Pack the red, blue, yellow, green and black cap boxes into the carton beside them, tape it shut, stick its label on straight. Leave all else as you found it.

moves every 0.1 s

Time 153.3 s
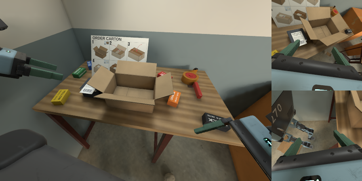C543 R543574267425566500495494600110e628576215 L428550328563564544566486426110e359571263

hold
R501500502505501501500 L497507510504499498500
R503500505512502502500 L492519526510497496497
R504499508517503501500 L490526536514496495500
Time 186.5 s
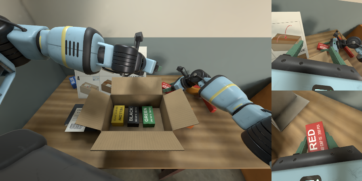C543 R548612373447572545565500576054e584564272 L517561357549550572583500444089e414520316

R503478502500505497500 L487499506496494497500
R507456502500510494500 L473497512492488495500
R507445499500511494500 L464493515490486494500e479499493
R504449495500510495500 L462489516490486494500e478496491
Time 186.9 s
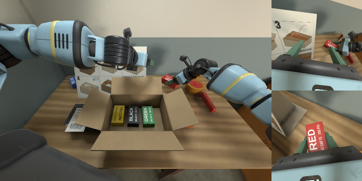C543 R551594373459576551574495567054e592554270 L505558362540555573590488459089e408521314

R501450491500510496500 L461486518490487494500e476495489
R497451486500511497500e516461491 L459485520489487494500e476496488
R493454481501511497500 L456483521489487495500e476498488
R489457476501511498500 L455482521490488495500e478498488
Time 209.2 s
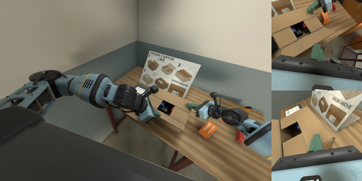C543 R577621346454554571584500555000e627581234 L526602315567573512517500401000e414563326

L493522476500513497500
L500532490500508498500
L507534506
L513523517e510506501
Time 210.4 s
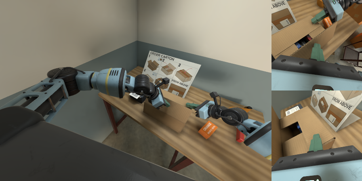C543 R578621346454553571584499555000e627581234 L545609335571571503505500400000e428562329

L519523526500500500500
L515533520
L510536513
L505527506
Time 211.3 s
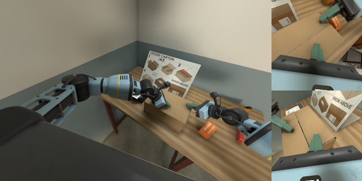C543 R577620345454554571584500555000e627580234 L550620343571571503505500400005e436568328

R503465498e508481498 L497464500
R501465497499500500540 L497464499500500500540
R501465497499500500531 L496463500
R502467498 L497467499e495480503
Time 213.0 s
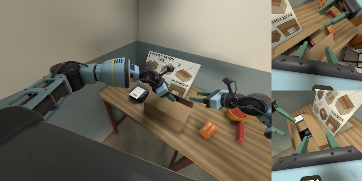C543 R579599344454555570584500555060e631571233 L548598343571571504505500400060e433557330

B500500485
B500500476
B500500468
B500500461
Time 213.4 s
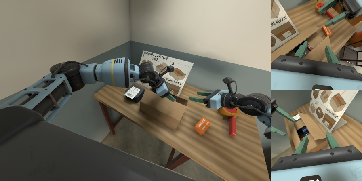C543 R579599344454555570584500555060e631571231 L548598343571571503505500400060e435557331

B501500454
B501500447
B500500441
B500500436
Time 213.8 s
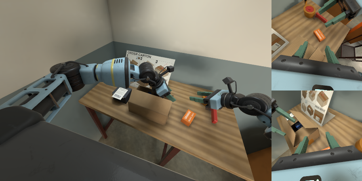C543 R579599344454555570584500555060e631571229 L548598343571571503505500400060e436557331

B500500430
B500500427
B500500423
B501500421
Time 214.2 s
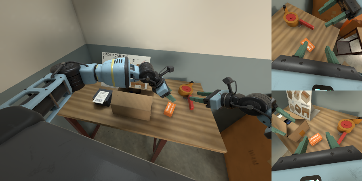C543 R579599344454555570584500555060e631571233 L548598343571571503505500400060e433557330

B501500419
B500500417
B500500418
B501500418
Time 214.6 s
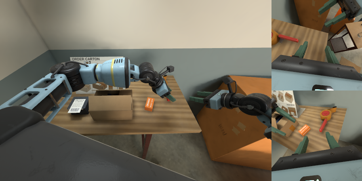C543 R579599344454555570584500555060e631571233 L548598343571571503505500400060e433557330

B501500420
B500500423
B500500426
B500500429
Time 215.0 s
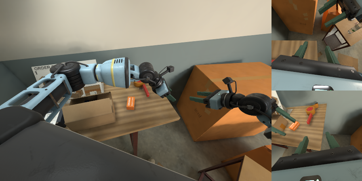C543 R579599344454555570584500555060e631571233 L548598343571571503505500400060e433557330

B500500434
B500500440
B501500445
B501500451
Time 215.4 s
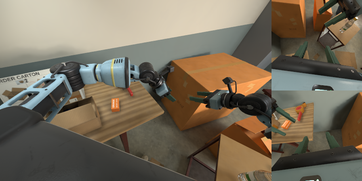C543 R579599344454555570584500555060e631571233 L548598343571571503505500400060e433557330

B500500459
B500500466
B500500473
B500500481
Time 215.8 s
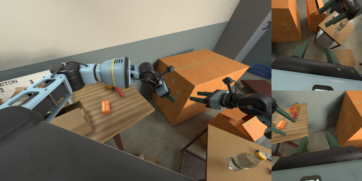C543 R579599344454555570584500555060e631571232 L548598343571571503505500400060e434557331

B500500489
hold
hold
hold
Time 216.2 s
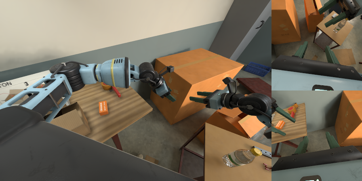C543 R579599344454555570584500555060e631571233 L548598343571571504505500400060e433557330

hold
hold
R492496481504497505510 L493507514498499493500
R483493462508494510529 L488512528496497485500
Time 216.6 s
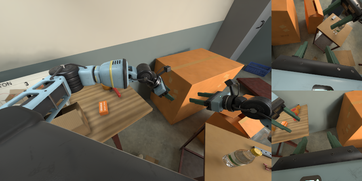C543 R576598338450549571582502557075e632571230 L546601347575566503506498400060e431559329

R476493455509492511500 L490512536497495483500
R471490458510491510524 L498505538498493483500
R468492461511491509500 L505501541499491484500
R465494463511490508508 L508498543500490485503
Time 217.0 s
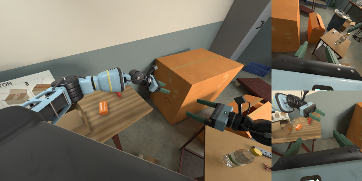C543 R565595322436533570575504566106e635573215 L546602362587548509514493401060e428571326

R461494465511490507500 L505495544500488485500
R462494468510490506500 L499496544501487486500
R476496481506493504500 L492499543501486488500
L486502543501485489500
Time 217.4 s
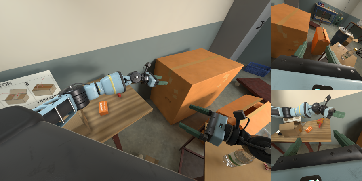C543 R551592310425517564565500576110e633579209 L545601384592527529533488406063e432580324

R499500500 L481504541501484490500
L479505538501484491500
L476504536501483492500
L474505534501482493503
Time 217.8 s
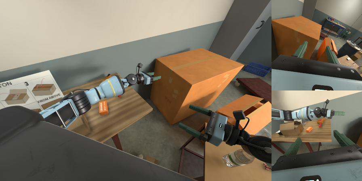C543 R551592310425517564565500576110e632580208 L535603400584515551554483417063e432586321

L473505531501482494500
L471506529500483495500e492478510
L468505527499482496500e494481508
L467508524498481497500e495486505
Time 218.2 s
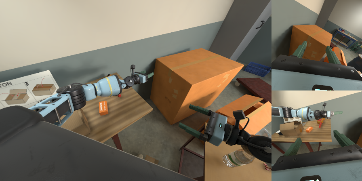C543 R551593310425517564565500576110e632580208 L524605411571510570570479432066e429579324

L466507521498482497500e495489504
L465509518498482498500
L465508515497482499500
L466509511495482500503
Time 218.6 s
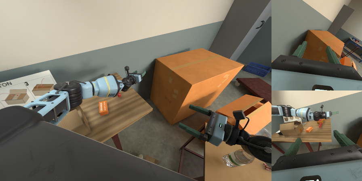C543 R551593310425517564565500576110e632580208 L507609420546512588587474458066e427576325

L465510508494482500500
L465511505494483501500
L464513501493483501500
L463514497493483501500
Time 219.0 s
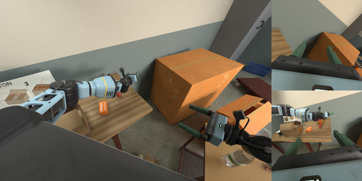C543 R551593310425517564565500576110e632580209 L491615421522522595595473484069e423575325

L462517492492484502500
L463519488491484502500
L464518485490484502500
L467517484489485503500e490496499
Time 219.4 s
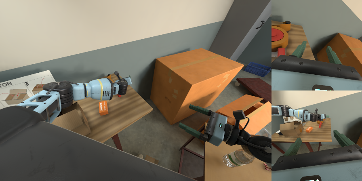C543 R551593310425518564565500576110e632580208 L477622416501534594597475508069e417575323

L470515485489486503500
L473514485488486503500
L475514486487487502500
L478513488486488502500
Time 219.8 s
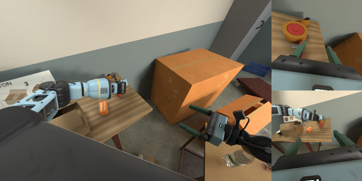C543 R551592310425517564565500576110e632580208 L463629409479552583593484534069e415574323

L482512490486488502500
L486511491486489502500
L488511494485489502500
L490510496485491502500
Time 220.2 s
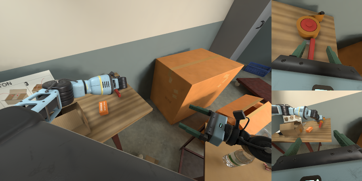C543 R551592310425518564565500576110e632580208 L457634406465568565586496551069e418573324

L495507498491495501500
L499502500497498500500
hold
L500499500
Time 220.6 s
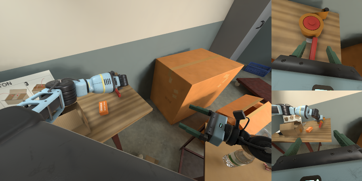C543 R551592310425518564565500576110e632580208 L456635405463571560585500553069e421573325

L499502500500500500491
L495511504500499500500
L492522507500498501486
L491526507500497501500
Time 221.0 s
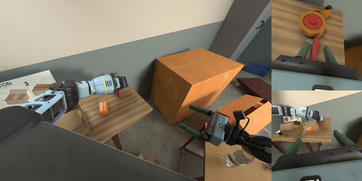C543 R551592310425518564565500576110e632580209 L454640407461571559584500555050e423575324

L492525507500498500490
L494520507
L496517505
L498510503
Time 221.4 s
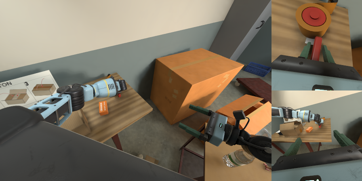C543 R551592310425518564565500576110e632580208 L451649410460571558583500556040e428580323

hold
hold
L499501500501499500480
hold
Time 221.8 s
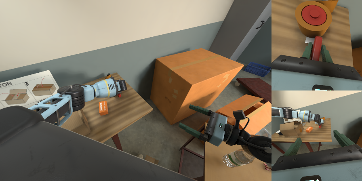C543 R551592310425518564565500576110e632580209 L451650410460571558582500557032e429580323

hold
hold
L499501500500500501490
L499501500500500501490
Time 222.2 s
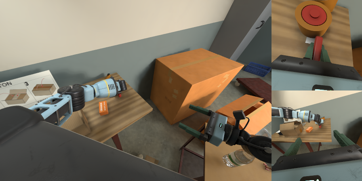C543 R551592310425517564565500576110e632580209 L451650410460571558582500557022e429580323

L499501500500500500490
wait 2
R489507513 L504491498501495495500
R480513525 L509482495501490489500
R484510519 L515475495501488487500
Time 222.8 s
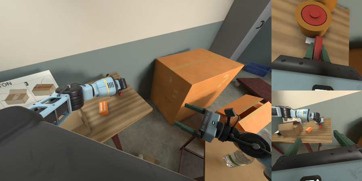C543 R547595315425517564565500576110e630583215 L453647408462575555577493563022e427579324

L521473491501487487500e500487504
L526471488501487488500e502488504
R501500499 L529471486501488488500e502491504
L530476485501488488500e503494503
